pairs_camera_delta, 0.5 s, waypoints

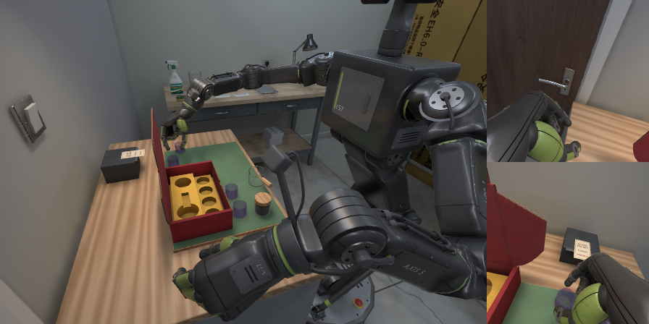R -241 -55 819, 3 98 19, -99 5 -11, 19, tips 15 23 124, 15 71 126, 6 44 74, -10 41 66, -21 39 59. L -73 152 347, -55 28 79, 69 -39 62, 14, tips 15 -26 124, 15 -67 125, 6 -44 75, -10 -40 66, -21 -39 59. Base. Camera 502, 2 -84 -54

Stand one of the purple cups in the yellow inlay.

R: position x=-19 y=+9 z=+16 rotation rx=-2.1 ry=+1.2 rz=+0.2 grip=+1 thumb thumb_x=+0 thumb_y=-1 thumb_z=+0 index index_x=+0 index_y=+0 index_z=+0 middle middle_x=+0 middle_y=+0 middle_z=+0 ring ring_x=+0 ring_y=+0 ring_z=+0 little little_x=+0 little_y=+0 little_z=-1 | L: position x=+0 y=+0 z=+0 grip=+1 thumb thumb_x=+0 thumb_y=+0 thumb_z=+1 index index_x=+0 index_y=+0 index_z=+0 middle middle_x=+0 middle_y=+0 middle_z=+0 ring ring_x=+0 ring_y=+0 ring_z=+0 little little_x=+0 little_y=+0 little_z=+0
